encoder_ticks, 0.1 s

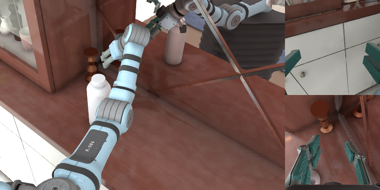R joints 76 26 49 34 -97 -29, 624 -362 1076, 55 25 -79, 34 -94 -6, 52. L joints 47 26 15 100 -87 57, 534 247 861, 45 -88 -17, -89 -43 -16, 120. Torso joints 311. Camera -247 -297 1767, 70 -15 -70, -14 -99 7
2909,2346,2608,2430,944,1714,52,2581,2349,2216,3191,1059,2697,120,311

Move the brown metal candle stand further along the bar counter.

2975,2277,2575,2284,908,1795,52,2581,2349,2217,3191,1059,2697,120,311
